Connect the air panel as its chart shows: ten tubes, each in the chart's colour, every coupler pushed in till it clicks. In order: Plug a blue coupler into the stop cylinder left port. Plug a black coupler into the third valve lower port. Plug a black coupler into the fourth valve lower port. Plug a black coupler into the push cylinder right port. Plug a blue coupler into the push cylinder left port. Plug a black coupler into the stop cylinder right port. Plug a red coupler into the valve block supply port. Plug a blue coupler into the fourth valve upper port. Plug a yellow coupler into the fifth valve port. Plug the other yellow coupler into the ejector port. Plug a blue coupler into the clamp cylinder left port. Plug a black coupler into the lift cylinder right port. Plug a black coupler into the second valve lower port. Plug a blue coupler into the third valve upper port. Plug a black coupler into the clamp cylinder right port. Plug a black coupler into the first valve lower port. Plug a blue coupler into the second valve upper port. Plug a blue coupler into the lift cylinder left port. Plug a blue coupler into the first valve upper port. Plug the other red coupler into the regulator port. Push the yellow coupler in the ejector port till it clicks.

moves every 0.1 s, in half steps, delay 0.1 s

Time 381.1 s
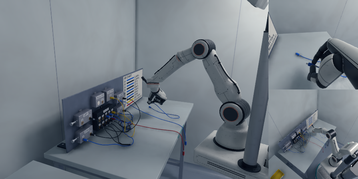C515 R534625634470586541580500559000t525552654i526578656m509564589r486561579l468560572e590514524

R455432443503496496500t502515493i503486492
R447430430503494496500t502517491i503484490
R440432423503494494500
R433436415503492494500t503518491i502483490
R432446411503490496500
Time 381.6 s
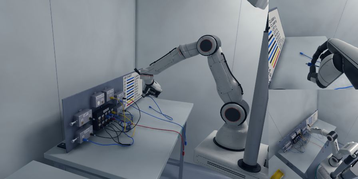C515 R519606615472587542577494563000t525553654i527578656m509564589r486561579l468560572e592509512

R431456407503490496500
R429466405503488496500
R427478404503486496500
R426486402501484496500
R426498402501482496500
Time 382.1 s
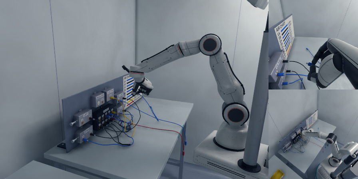C515 R500598589471586541569489571000t525553654i526578656m509564589r486561579l468560572e588509503

R426506402503482496500
R425520406503480496500
R424532412502478498500
R425550418502478498500
R427564429502478500500
